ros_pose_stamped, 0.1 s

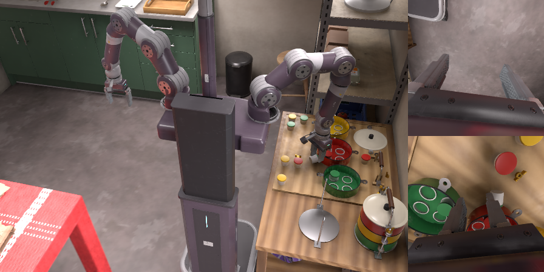R 166 -432 108, 1 0 -100, 69 72 0, 38. L 173 528 267, 0 0 -100, 0 100 0, 94. Base. Camera -1183 -337 1396, 71 23 -67, 27 -96 -5
right_pose: {position: {x: 0.1663, y: -0.4320, z: 0.1081}, orientation: {x: 0.373, y: 0.928, z: 0.000, w: 0.005}}
right_gripper: {position: 0.0378}
left_pose: {position: {x: 0.1727, y: 0.5280, z: 0.2667}, orientation: {x: 0.000, y: -1.000, z: 0.000, w: 0.000}}
left_gripper: {position: 0.0940}
base: {forward: 0.0000, left: 0.0000, turn_left: 0.000}

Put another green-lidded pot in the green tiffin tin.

right_pose: {position: {x: 0.1768, y: -0.4317, z: 0.1016}, orientation: {x: 0.389, y: 0.921, z: -0.014, w: 0.035}}
right_gripper: {position: 0.0518}
left_pose: {position: {x: 0.1729, y: 0.5281, z: 0.2666}, orientation: {x: 0.000, y: -1.000, z: 0.000, w: 0.000}}
base: {forward: 0.0001, left: 0.0000, turn_left: 0.000}
